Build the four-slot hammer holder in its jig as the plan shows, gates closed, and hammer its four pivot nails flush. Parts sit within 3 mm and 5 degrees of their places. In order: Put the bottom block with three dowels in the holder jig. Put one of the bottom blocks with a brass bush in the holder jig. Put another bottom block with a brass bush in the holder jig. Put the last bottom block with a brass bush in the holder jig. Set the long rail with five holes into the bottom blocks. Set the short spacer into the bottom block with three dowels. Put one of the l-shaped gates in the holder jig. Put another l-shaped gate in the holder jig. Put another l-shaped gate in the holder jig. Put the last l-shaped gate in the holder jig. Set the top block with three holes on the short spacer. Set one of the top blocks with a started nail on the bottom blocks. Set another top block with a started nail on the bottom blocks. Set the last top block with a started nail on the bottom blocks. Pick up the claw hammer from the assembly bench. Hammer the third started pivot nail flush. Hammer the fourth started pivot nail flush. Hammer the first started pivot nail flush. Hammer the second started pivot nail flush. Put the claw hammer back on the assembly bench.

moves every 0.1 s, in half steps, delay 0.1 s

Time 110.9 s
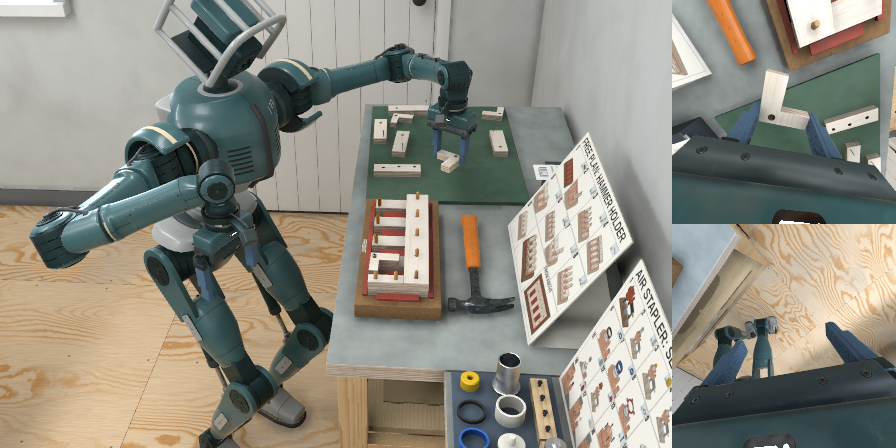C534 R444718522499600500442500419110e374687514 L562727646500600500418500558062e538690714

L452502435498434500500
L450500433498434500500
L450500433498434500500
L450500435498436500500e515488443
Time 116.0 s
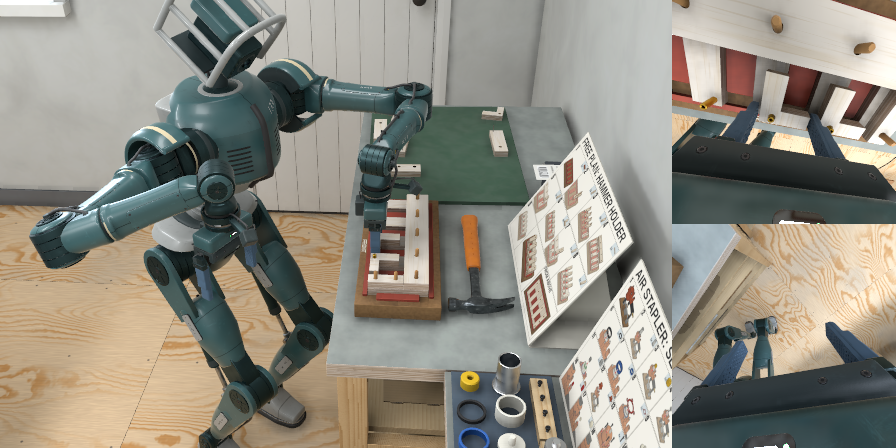C534 R444718522499600500442500419110e374687515 L517746586499600501491501400068e542692656

L500486500
L500468500
L500446500
L505434516
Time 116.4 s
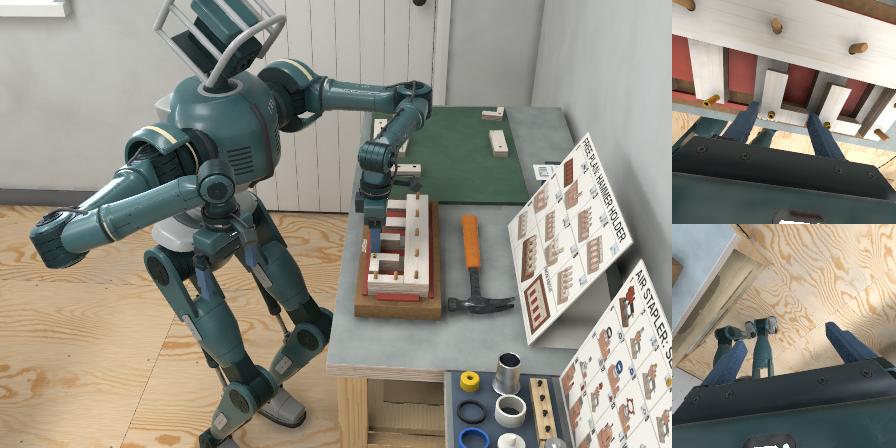C534 R444718522499600500442500419110e374687515 L517743586499600501491501400068e541690656

L517434547
L528448579500502500500
L536466598500504500500e516486601
L536484606e510496610
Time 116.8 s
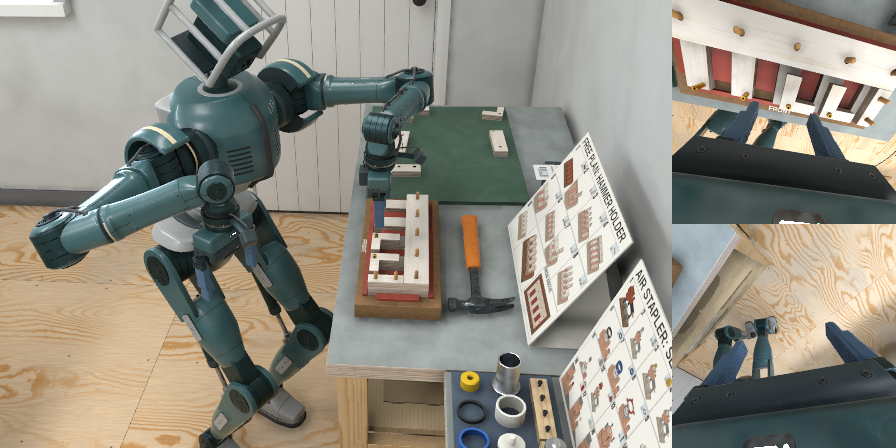C534 R444718522499600500442500419110e374687515 L520730595499600500490500400068e543685665

L538494608502502500500e502502612
L538498608502502500500
L538500610502504500500
L536500610
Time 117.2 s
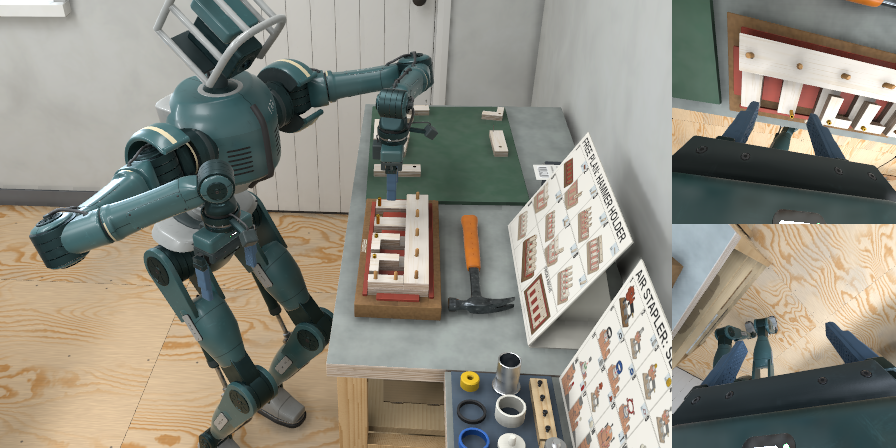C534 R444718522499600500442500419110e374687515 L528727617499600500488500401068e544685689

L536500608
L534500608502502500500
L530502610502504500500
L528500613
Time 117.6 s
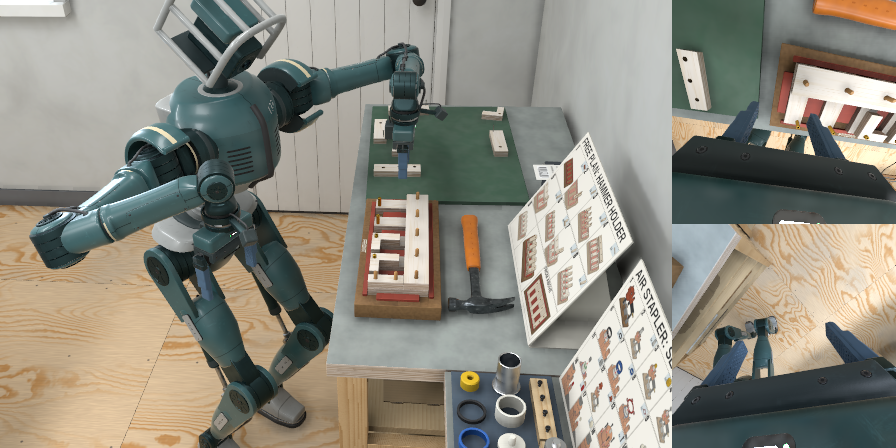C534 R444718522499600500442500419110e374687515 L535727640499600500486500401068e538688713

L524500613502502500500
L520500611502504500500
L516500611
L514500613502502502500
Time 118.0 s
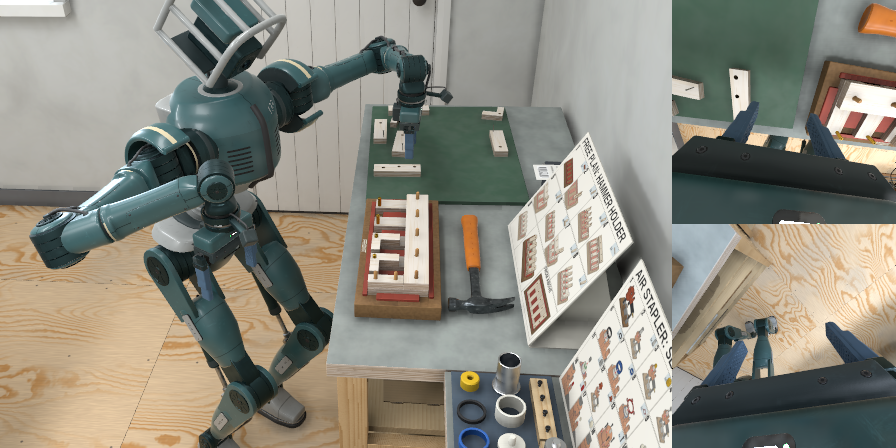C534 R444718522499600500442500419110e374687515 L541727664500600500484500401068e524692734

L510498616502502502500
L506498614
Re500498500 L502500612502502500500e414516545
L498500612502504500500e416508539
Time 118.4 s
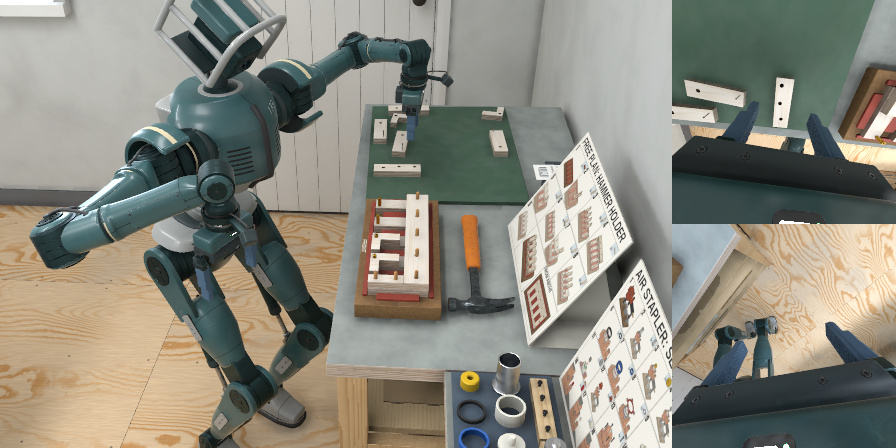C534 R444718522499600500442500419110e374687514 L543727688499600500482500402068e506694748

Re500500500 L496500612500504500500e410490533
Re498502500 L492500615e405468527
L490500613500502500500e407456519
L488500613502504500500e412448511
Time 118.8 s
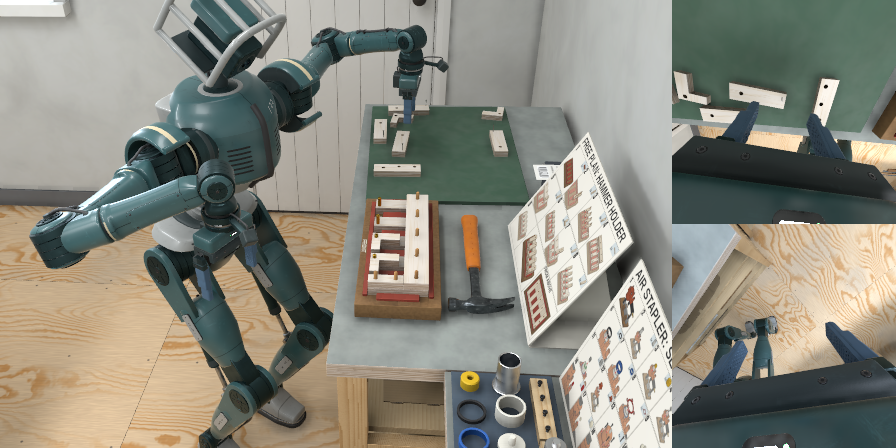C534 R444718522499600500442500419110e374687515 L543727712499600500480500402068e486692756

L488500613502504500500e428460504
L488500613e446482501
L486506611500502500500e456498500
L486516609500504500500e464504500
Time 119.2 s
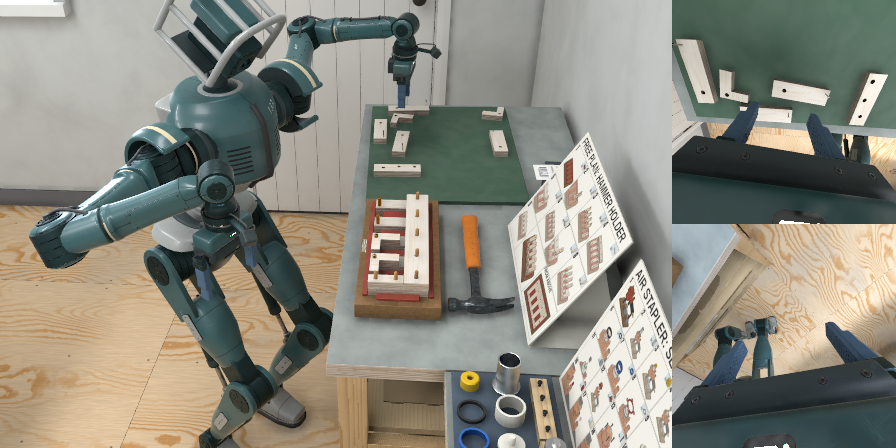C534 R444718522499600500442500419110e374687515 L541727739500600500478500402068e468685757

L488532605e472506500
L491546589502502500500e484512501
L493556560
L496556536
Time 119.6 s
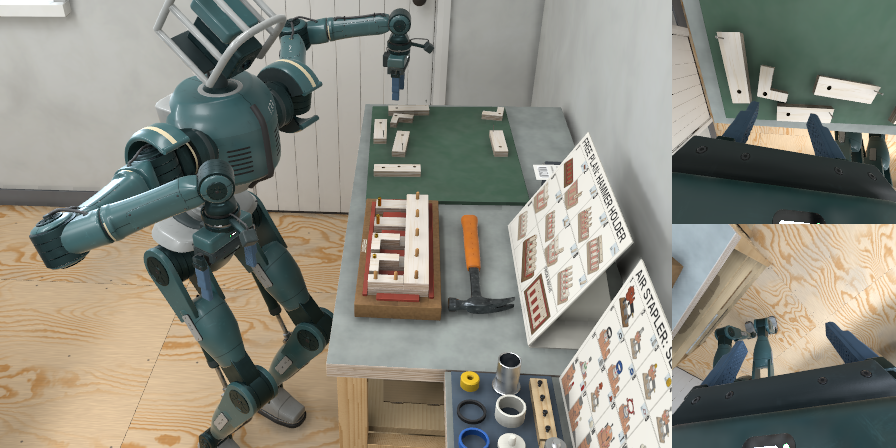C534 R444718522499600500442500419110e374687515 L538733758500600500476500403068e464686757

L499542514
L500524502
L502510498500502500500
L500502500
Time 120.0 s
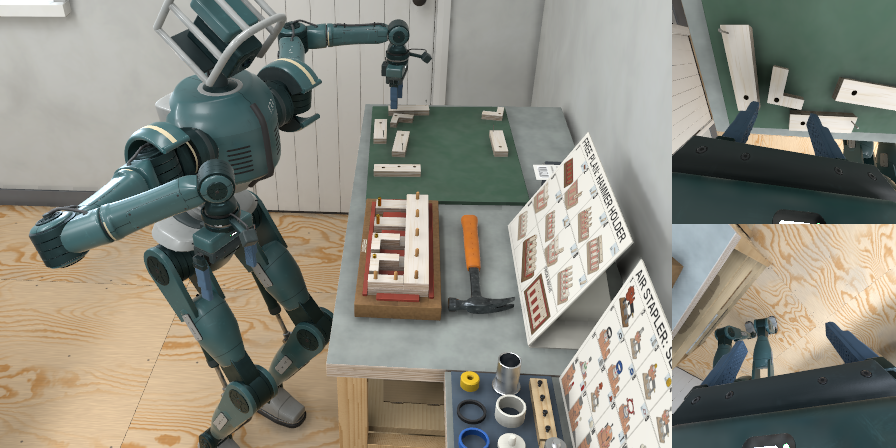C534 R444718522499600500442500419110e374687515 L538742762500600501476501403068e464688758

L500500500
hold
L500504498500498500500
L498512498
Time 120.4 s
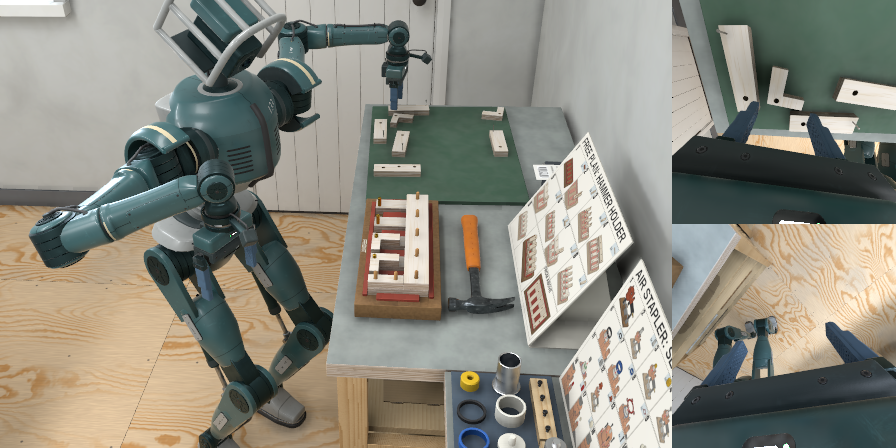C534 R444718522499600500442500419110e374687515 L538742762500600500475500403068e464688758

L498524498498498500500
L498540498
L498548498498498500500
L498550498
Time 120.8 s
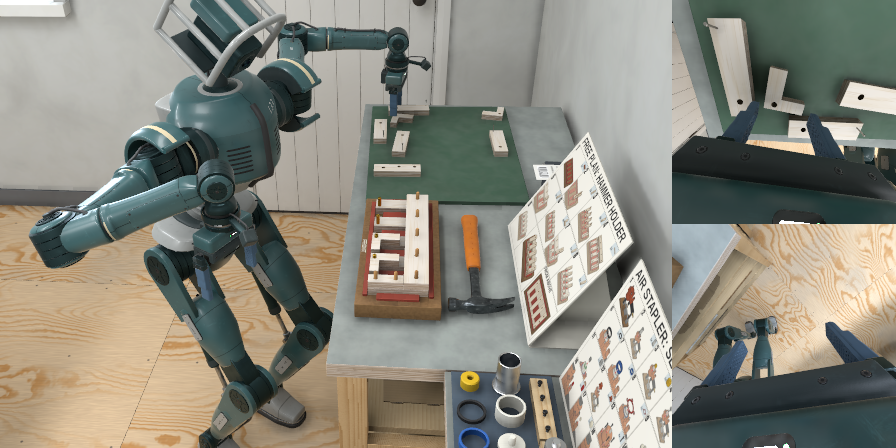C534 R444718522499600500442500419110e374687515 L537749762500600499477499403068e463689758

L500542500
L500530500
L500516500e496514500
L500506500e498510500
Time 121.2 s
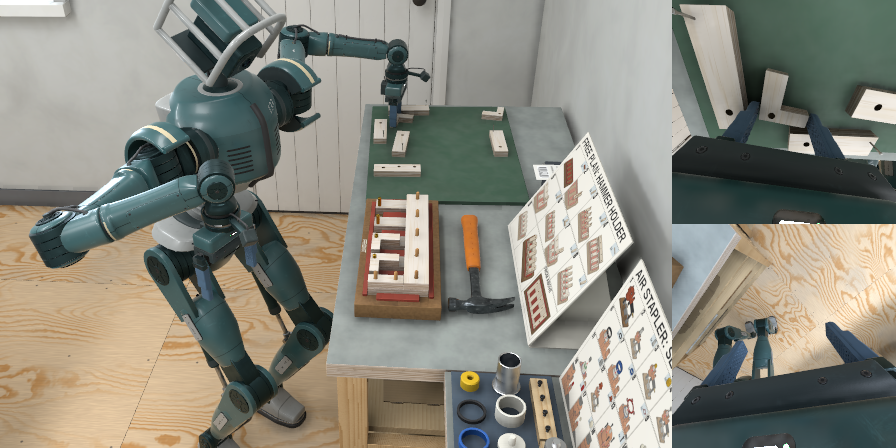C534 R444718522499600500442500419110e374687515 L537757762499600499477499403068e464691758

L500502500
L500500500500500500485
hold
hold
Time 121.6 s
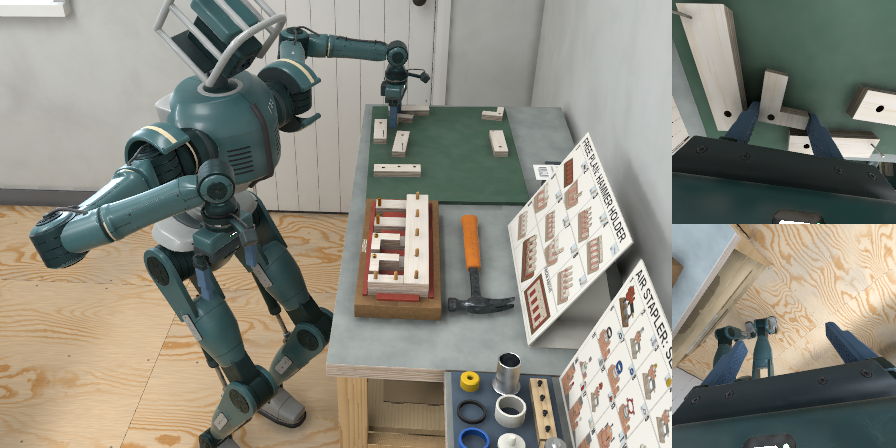C534 R444718522499600500442500419110e374687515 L537757762500600499477499403063e464692758

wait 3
L500492500
L500482500
L500468500
L500454500
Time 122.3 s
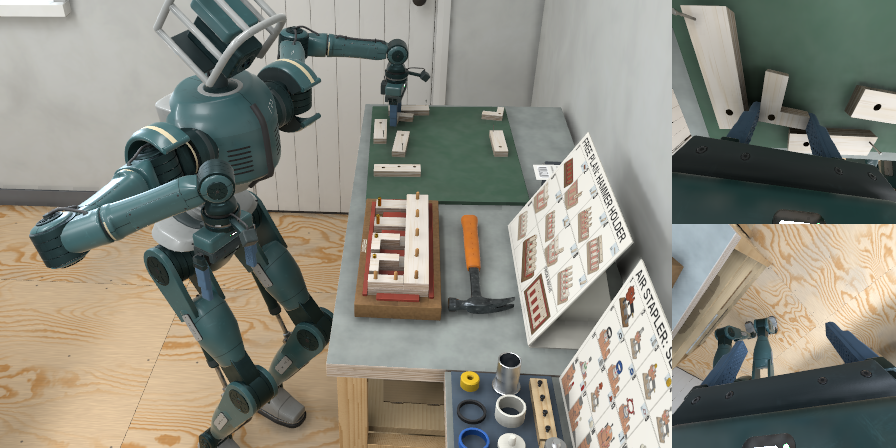C534 R444718522499600500442500419110e374687515 L537755762500600499477499403062e463691758

L500438500
L498430500
L498434500
L500444500
